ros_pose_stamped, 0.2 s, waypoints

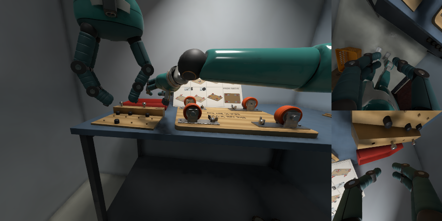R 665 115 115, 75 56 -36, -47 82 32, 24, tips 0 -21 146, 12 20 146, -12 20 146. L 372 114 138, 1 0 -100, 47 -88 0, 24, tips 0 21 146, 12 -20 146, -12 -20 146. Base. Camera 191 12 160, 96 12 -25, 13 -99 0
right_pose: {position: {x: 0.6650, y: 0.1155, z: 0.1154}, orientation: {x: -0.122, y: 0.814, z: 0.269, w: 0.499}}
right_gripper: {position: 0.0242}
right_thumb: {thumb_x: 0.0000, thumb_y: -0.0213, thumb_z: 0.1457}
right_index: {index_x: 0.0115, index_y: 0.0198, index_z: 0.1464}
right_middle: {middle_x: -0.0115, middle_y: 0.0204, middle_z: 0.1465}
left_pose: {position: {x: 0.3715, y: 0.1144, z: 0.1380}, orientation: {x: 0.970, y: 0.241, z: 0.005, w: 0.000}}
left_gripper: {position: 0.0244}
left_thumb: {thumb_x: 0.0000, thumb_y: 0.0214, thumb_z: 0.1458}
left_index: {index_x: 0.0115, index_y: -0.0201, index_z: 0.1465}
left_middle: {middle_x: -0.0115, middle_y: -0.0200, middle_z: 0.1462}
base: {forward: 0.0000, left: 0.0000, turn_left: 0.000}

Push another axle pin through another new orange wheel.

right_pose: {position: {x: 0.6780, y: 0.1566, z: 0.1069}, orientation: {x: -0.114, y: 0.793, z: 0.301, w: 0.518}}
right_gripper: {position: 0.0240}
right_thumb: {thumb_x: 0.0000, thumb_y: -0.0217, thumb_z: 0.1452}
right_index: {index_x: 0.0115, index_y: 0.0199, index_z: 0.1464}
right_middle: {middle_x: -0.0115, middle_y: 0.0210, middle_z: 0.1463}
left_pose: {position: {x: 0.3715, y: 0.1145, z: 0.1378}, orientation: {x: 0.970, y: 0.241, z: 0.004, w: 0.001}}
left_thumb: {thumb_x: 0.0000, thumb_y: 0.0219, thumb_z: 0.1452}
left_index: {index_x: 0.0115, index_y: -0.0207, index_z: 0.1466}
left_middle: {middle_x: -0.0115, middle_y: -0.0201, middle_z: 0.1463}
